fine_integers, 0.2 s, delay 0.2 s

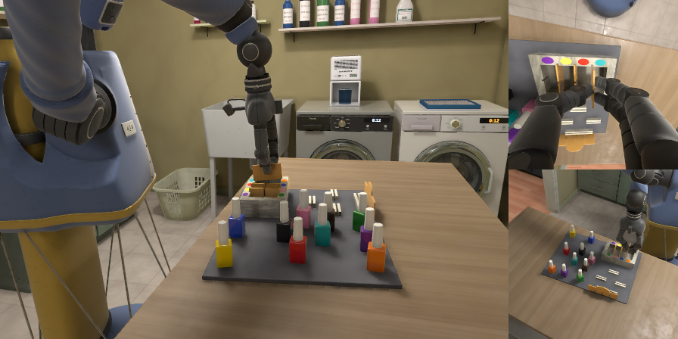R 549 -301 96, 8 7 -99, 17 98 9, 0, tips 0 -10 176, 15 9 178, -15 10 177. Base. Camera 506 -1176 348, 1 96 -29, 100 -2 -3
54876,-30075,9591,2623,30545,1224,0,0,-1025,17586,1517,853,17781,-1517,976,17740,0,0,0

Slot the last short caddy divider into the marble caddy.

54779,-30258,9455,3047,30576,1293,35,0,888,16658,1517,-735,17078,-1517,-590,17048,1,-5,1
